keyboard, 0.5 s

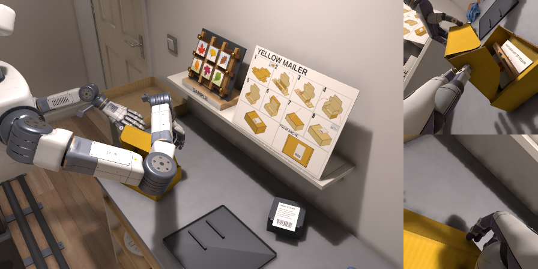R -146 886 1169, -31 93 -20, 65 36 67, 52, tips 15 11 124, 21 75 125, 4 82 125, -12 52 114, -28 84 109. L -338 940 1355, 30 94 15, -83 18 52, 30, tips 56 -104 74, 27 -144 97, 4 -153 102, -18 -145 97, -40 -123 85. Base. Camera 1899, 0 58 81, 100 1 0

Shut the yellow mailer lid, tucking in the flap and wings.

R> a16 f19 s25 i13 l9 x4 ring 0 -3 -1 L> a11 f13 s16 i5 l4 x1 thumb 1 0 1
